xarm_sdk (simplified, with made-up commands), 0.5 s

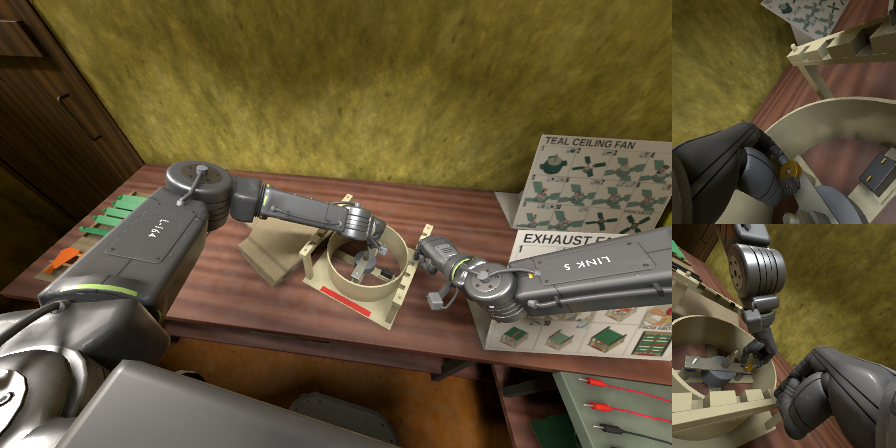R 466 -93 947, 30 18 -94, 82 45 35, 0, tips 18 37 68, 14 43 105, 5 37 63, -9 34 55, -19 32 50. L 555 12 861, 5 -2 -100, -91 40 -5, 8, tips 14 -26 104, 13 -56 105, 6 -37 59, -8 -34 53, -17 -33 48. Base. Head 14 49. Camera 125 19 1415, 64 16 -75, 24 -97 0
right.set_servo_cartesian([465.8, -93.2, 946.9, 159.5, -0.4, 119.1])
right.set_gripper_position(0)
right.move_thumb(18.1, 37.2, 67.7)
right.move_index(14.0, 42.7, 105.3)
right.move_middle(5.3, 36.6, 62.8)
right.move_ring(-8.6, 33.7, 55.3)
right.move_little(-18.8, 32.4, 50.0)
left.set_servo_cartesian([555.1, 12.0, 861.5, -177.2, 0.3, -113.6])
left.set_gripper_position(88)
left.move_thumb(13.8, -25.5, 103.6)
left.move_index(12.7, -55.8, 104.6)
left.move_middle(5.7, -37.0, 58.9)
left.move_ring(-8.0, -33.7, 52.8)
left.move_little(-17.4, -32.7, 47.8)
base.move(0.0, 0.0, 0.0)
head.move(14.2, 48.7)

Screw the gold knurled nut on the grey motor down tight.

right.set_servo_cartesian([467.6, -93.0, 938.3, 160.2, -0.3, 119.0])
right.move_thumb(18.2, 37.5, 68.5)
right.move_index(13.0, 48.9, 106.3)
right.move_middle(5.4, 36.7, 63.2)
right.move_ring(-8.5, 33.6, 56.0)
right.move_little(-19.1, 32.5, 50.6)
left.set_servo_cartesian([556.3, 12.1, 860.1, -177.1, -0.1, -146.3])
left.set_gripper_position(0)
left.move_thumb(18.5, -65.6, 79.4)
left.move_index(22.3, -13.9, 76.6)
left.move_middle(5.7, -37.0, 55.1)
left.move_ring(-7.9, -33.7, 49.0)
left.move_little(-17.3, -33.4, 44.2)
